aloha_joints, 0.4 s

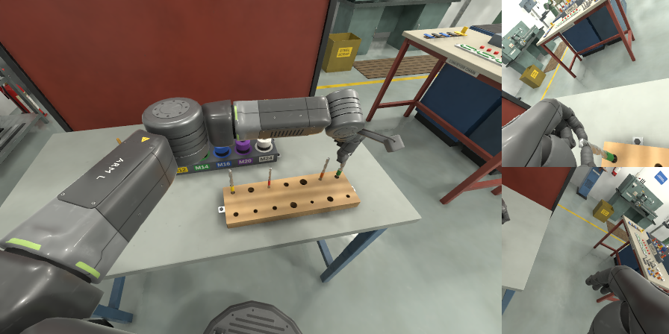R joints -39 87 91 103 92 -102 10, 328 -509 354, 0 0 -100, 100 0 0, 96, tips 15 -12 123, 21 106 124, 4 106 125, -13 107 122, -28 104 102. L joints 89 -2 -88 73 58 -61 47, 535 -172 111, 3 -3 -100, -82 56 -4, 1, tips 18 -34 106, 18 -57 107, 7 -43 71, -10 -40 63, -21 -39 57. Torso joints 291. Base. Head 11 46. Camera 91 11 530, 65 13 -75, 18 -98 -1
[1.546, -0.029, -1.540, 1.269, 1.015, -1.067, 0.823, 0.01, 0.018, -0.034, 0.106, 0.018, -0.057, 0.107, 0.007, -0.043, 0.071, -0.010, -0.040, 0.063, -0.021, -0.039, 0.057, -0.687, 1.519, 1.582, 1.792, 1.605, -1.773, 0.172, 1.00, 0.015, -0.012, 0.123, 0.021, 0.106, 0.124, 0.004, 0.106, 0.125, -0.013, 0.107, 0.122, -0.028, 0.104, 0.102, 0.291, 0.000, 0.000, 0.000, 0.183, 0.806]

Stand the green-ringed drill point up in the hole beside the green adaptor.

[1.615, -0.031, -1.501, 1.268, 1.081, -1.117, 0.796, 0.01, 0.019, -0.044, 0.102, 0.021, -0.046, 0.102, 0.007, -0.044, 0.067, -0.010, -0.040, 0.059, -0.020, -0.040, 0.054, -0.685, 1.521, 1.584, 1.790, 1.606, -1.776, 0.173, 1.00, 0.015, -0.012, 0.123, 0.021, 0.106, 0.124, 0.004, 0.106, 0.125, -0.013, 0.107, 0.122, -0.028, 0.104, 0.102, 0.290, 0.000, 0.000, 0.000, 0.184, 0.806]
